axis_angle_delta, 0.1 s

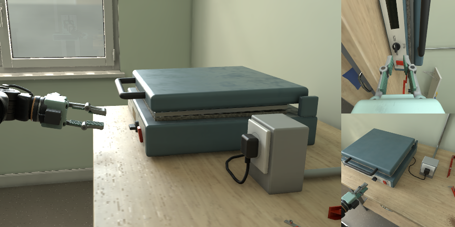R 952 -347 68, -1 -98 -21, -10 -20 97, 26. Camera 55 -343 320, 94 -20 -26, -20 -98 1

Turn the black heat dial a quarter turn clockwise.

position: 0.1 -0.8 -0.4; rotation: 0.00 0.00 1.00 0.5
